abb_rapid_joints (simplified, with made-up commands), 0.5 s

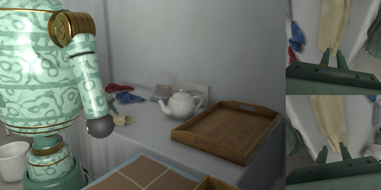R joints 4 19 -59 122 11 -106 4, 314 -64 46, 56 0 -83, 83 -2 56, 39. L joints 34 32 -91 126 32 -116 38, 306 92 47, 55 -1 -83, -83 1 -55, 22. Torso joints 346. Base. Camera -334 -904 495, 68 66 -31, 68 -73 -5
T_ROB_R: MoveAbsJ [4.1,18.6,-59.4,122.3,11.2,-106.4,4.0], v10, fine, tool0;
T_ROB_R: g_MoveTo 38.6;
T_ROB_L: MoveAbsJ [34.0,32.0,-90.6,126.4,32.1,-115.5,38.1], v10, fine, tool0;
T_ROB_L: g_MoveTo 22.2;
Set_torso [346.5];
Set_base [0.0,0.0,0.0];

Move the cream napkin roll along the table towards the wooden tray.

T_ROB_R: MoveAbsJ [3.8,6.2,-46.8,123.9,29.9,-126.0,-2.2], v150, fine, tool0;
T_ROB_R: g_MoveTo 49.6;
T_ROB_L: MoveAbsJ [37.0,33.7,-83.1,130.3,49.8,-119.8,36.1], v60, fine, tool0;
Set_base [0.2,0.0,0.0];
